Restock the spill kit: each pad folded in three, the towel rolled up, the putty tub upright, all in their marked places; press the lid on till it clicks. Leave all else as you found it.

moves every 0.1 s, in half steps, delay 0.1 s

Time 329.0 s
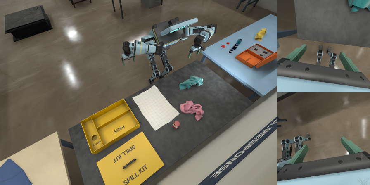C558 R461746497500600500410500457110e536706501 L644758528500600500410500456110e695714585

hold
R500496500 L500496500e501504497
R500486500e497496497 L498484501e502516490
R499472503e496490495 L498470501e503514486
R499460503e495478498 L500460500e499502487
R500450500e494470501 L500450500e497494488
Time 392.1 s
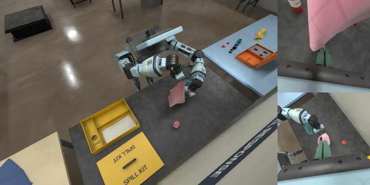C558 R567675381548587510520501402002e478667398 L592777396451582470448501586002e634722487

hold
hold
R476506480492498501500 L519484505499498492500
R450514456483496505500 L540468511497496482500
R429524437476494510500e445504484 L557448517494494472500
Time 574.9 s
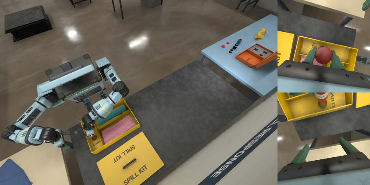C558 R351742295500600500553500415099e276706301 L386751308464591478447500585046e458689374

L497504499
L495530498
L492558497500502500500
L492572497
L497568499e496532491
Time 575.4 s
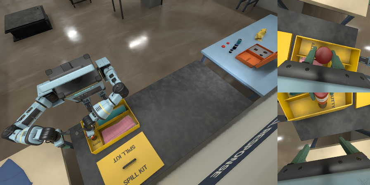C558 R351742295500600500553500415099e276706301 L384760307464591478448500586046e457696372

L500542500e498516496
Le500502500
hold
hold
L501518502
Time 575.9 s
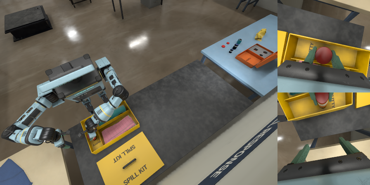C558 R351742295500600500553500415099e276706301 L384767307464591478448500585046e456697371

L499534503
L499528503
L500508500
hold
hold
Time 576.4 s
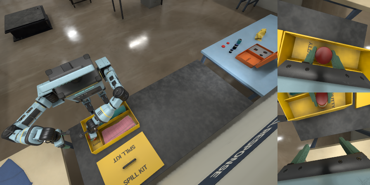C558 R351742295500600500553500415099e276706301 L384772307464591478448500585046e456700370

L500500500
L500504500
L500508500
L500510500
L500498500
hold
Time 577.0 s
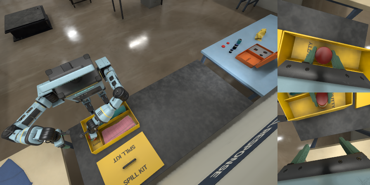C558 R351742295500600500553500415099e276706301 L384774307464591478448500585046e456701370

hold
hold
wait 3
L503500501
L503500503
L503504503
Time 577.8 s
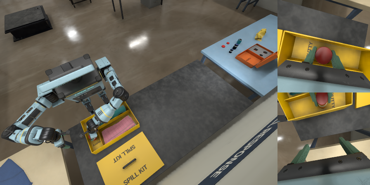C558 R351742295500600500553500415099e276706301 L384773308464591478448500585046e456701371

L501508502
L500510500
L499510498
L500510500
L500510500
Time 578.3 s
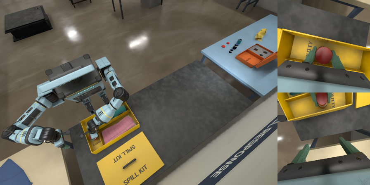C558 R351742295500600500553500415099e276706301 L384776308464591478448500585046e456703370

L500510500
L500510500
L500510500
L500510500
L500512500
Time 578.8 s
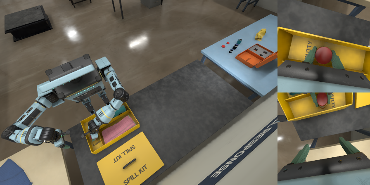C558 R351742295500600500553500415099e276706301 L384779308464591478448500586046e456705370

L500512500
L501510502
L501512502
L500500500500500500500
hold
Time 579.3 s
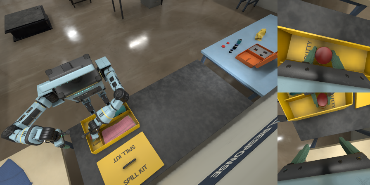C558 R351742295500600500553500415099e276706301 L384780308464591478448500585046e456706370

hold
hold
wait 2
L501498502500500500507
L501498502500500500521
L500496500
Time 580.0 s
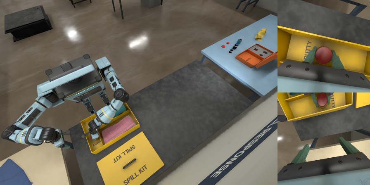C558 R351742295500600500553500415099e276706301 L384780308464591478448500585061e456706370

L503490501500500500510
L515460509
L529428518
L536416522e535446531
L533424521
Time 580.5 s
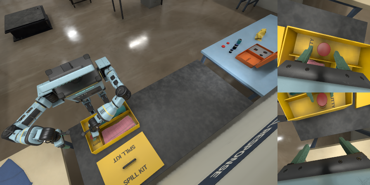C558 R351742295500600500553500415099e276707301 L390767311464590477448500585071e462698375

L518454512
hold
L500500500
hold
L506500499501500497496
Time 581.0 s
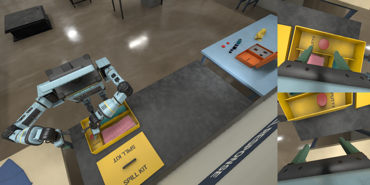C558 R351742295500600500553500415099e276707301 L392761312464591478448500585071e465694377

L532496493503500488500
L562490482505498476495
L589486475505498467500
L607482471507498460494e483460501
R505500502 L614484466508496457500
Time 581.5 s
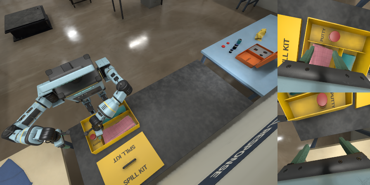C558 R351742295500600500553500415099e276706301 L410758308486597482448509585056e463689378

R511500506 L613488460505496456497
R524500516 L605504446493496464500
R537500525 L597514432478498470497e491502493
R551500532 L589526423470498476500e493514490
R557500536 L579532416467498479500e492526486
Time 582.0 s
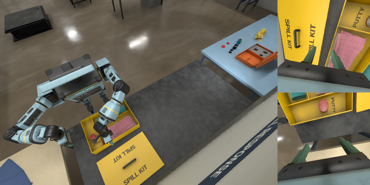C558 R358742300500600500553500415099e283706298 L438760292517594472451533581050e459688375

R560500537500502500500 L574538414468500481500e490538482
R558500538 L574536414467500479495
R561500539 L576534413465500480500
R557502536 L569534418466500482500
R542502527 L552526438475500487500
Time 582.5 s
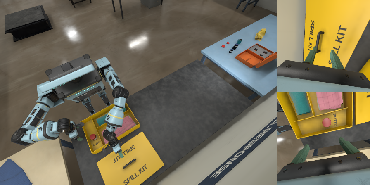C558 R375742310500600500552500415099e301705295 L459769269533578447459563566045e455701370

R525500518 L531516461483502492500
R510500509 L513506479489502496500
hold
R500500500
hold
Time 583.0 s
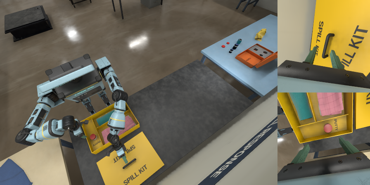C558 R378743313500600500552500415099e305705295 L463771264536572441462569561045e453706368

hold
hold
L510518493496498500496
L520538487493496499491
L525550476493496499500
L525548467493498499491
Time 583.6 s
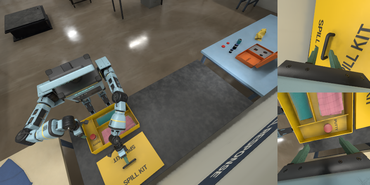C558 R378743313500600500552500415099e305705295 L466778261537570439461572558036e451713367

L520538470
L514524477498500501489
L508512488
L504506494499500498492
hold
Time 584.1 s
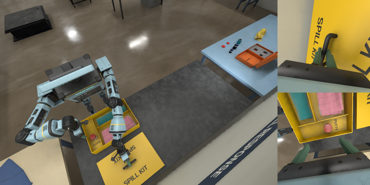C558 R378742313500600500553500415099e305705295 L470784256538569438462573557014e439726364

L501504497
hold
hold
hold
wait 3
L501474497
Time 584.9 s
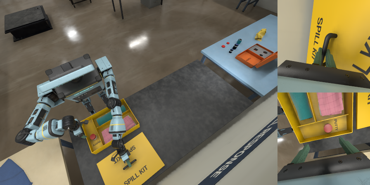C558 R378742313500600500553500415099e305705295 L470784256538568438462573557013e437727364

L502444499
L502408499
L499392503
L494384507
L491388515e538414518
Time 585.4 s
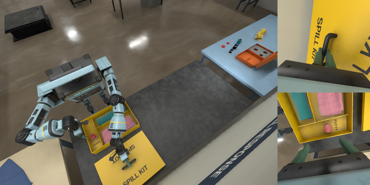C558 R378742313500600500553500415099e305705295 L470765256538569438461573557013e449710366

L481424532e542418526
L472464551e547428534
L465490561
L459496572
L451498584
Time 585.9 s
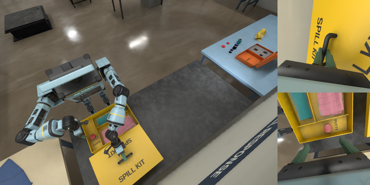C558 R378743313500600500553500415099e305705295 L463752268538568437461573556013e460692375

L446502593500502500500e532452539
L443502594e524456535
L441504595502502499500e520466531
L442504597e516470528
L442504597500502500500e512476523
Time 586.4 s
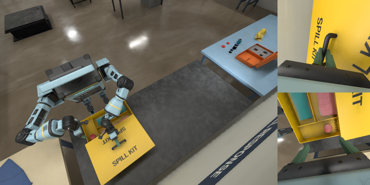C558 R378742313500600500553500415099e305705295 L447753293537568437462573557013e467681384

L441504595e508480518
L441504595500502500500e501480513
L441502595e496484506
L441502595500502500500e491488500
L441504595e486492493
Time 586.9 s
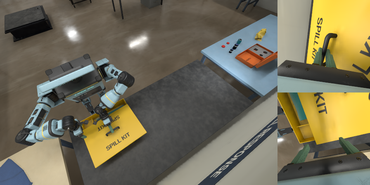C558 R378742313500600500553500415099e305705295 L431755319536568437462573557013e467677387

L450502581e483492490
L464502557e482494488
L479500533
L492500512500502500500
hold
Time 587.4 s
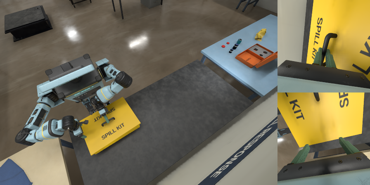C558 R378742313500600500553500415099e305705295 L422756335536568436463573557013e464676385

L500498500
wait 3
L498498501
hold
hold
L498498501
L496506506499502498500
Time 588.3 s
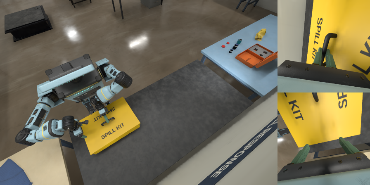C558 R378743313500600500553500415099e305705295 L421756335535568436463573558013e464676385

L494514511499504498500
L496516511
L498512505
L498506501
hold
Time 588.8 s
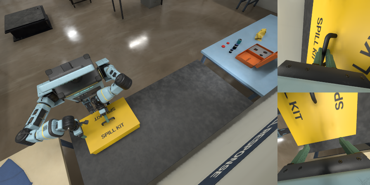C558 R378743313500600500553500415099e305705295 L421760337535568435464573558013e464678383

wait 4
L501498502
hold
hold
hold
L500500500
L498502501
L499506503
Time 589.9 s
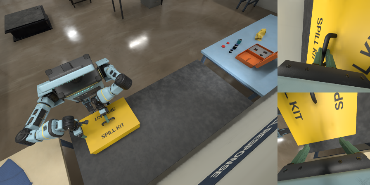C558 R378743313500600500553500415099e305705295 L421760337535568436464573558013e464679382

L499508503
L500510500
L500508500
L500508500
L498508501
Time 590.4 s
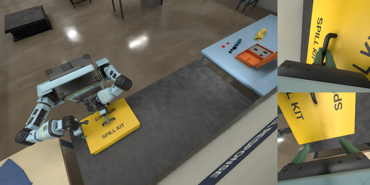C558 R378743313500600500553500415099e305705295 L421763337535568436464573558013e464681381

L499512503500500500500
L499516503
L499520503
L499524503
L499528503
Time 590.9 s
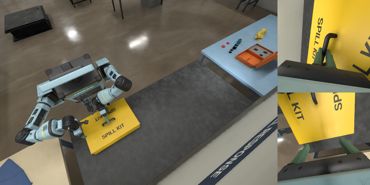C558 R378742313500600500553500415099e305705295 L421763337535567434465575557013e463682380

L500500500503500501500
hold
hold
hold
hold
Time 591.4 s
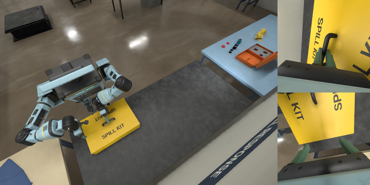C558 R378742313500600500553500415099e305705295 L421763337535567435465574557013e463682381

hold
L500498500500500500500
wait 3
L500498500500500500507
L499498503503500501500
L499500503503500503512
hold
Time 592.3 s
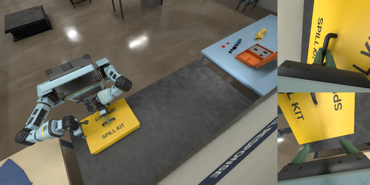C558 R378742313500600500553500415099e305705295 L421763337535568435465574558021e464682381

L498498505501500502515
L492486517
L486470528503500501516
L481448537508500503500
L478430540516500506517
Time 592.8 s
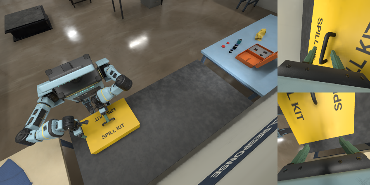C558 R378743313500600500553500415099e305705295 L418758341534570437464572559056e464677384

L481420537524500511500e519436559
L485420531528500514507e521444565
L487438521521498513500e519464549
L492462512515498509500
L496482506
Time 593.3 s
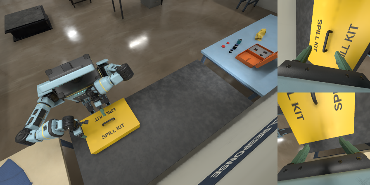C558 R378743313500600500553500415099e305705295 L414739349526583451457555571077e468665397

hold
hold
hold
hold
hold
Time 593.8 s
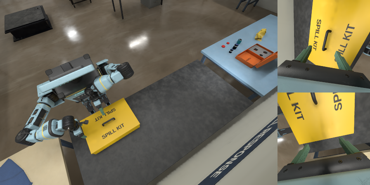C558 R378742313500600500553500415099e305705295 L414738350525584453456554572077e468665397

hold
hold
hold
hold
hold
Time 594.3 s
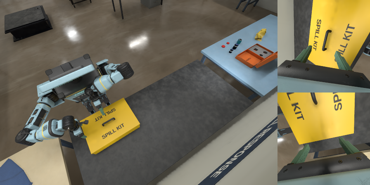C558 R378742313500600500553500415099e305705295 L414738350526584453456554572077e468665397

done
